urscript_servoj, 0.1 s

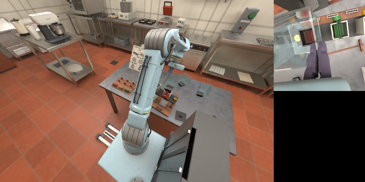R joints 77 34 -22 85 -27 114 -41, 58 -463 344, 5 49 -87, 99 -13 -1, 2. Torso joints 533. Base. Camera -20 118 777, 34 -55 -76, -85 -52 0
servoj([1.3488, 0.5967, -0.3842, 1.4765, -0.4711, 1.9924, -0.7214])
rq_move(247)
set_torso([0.533])
set_base([0.000, 0.000, 0.0000])

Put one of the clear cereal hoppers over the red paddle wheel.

servoj([1.3468, 0.5975, -0.3876, 1.4785, -0.4702, 1.9913, -0.7131])
rq_move(254)
set_base([0.000, 0.000, -0.0001])
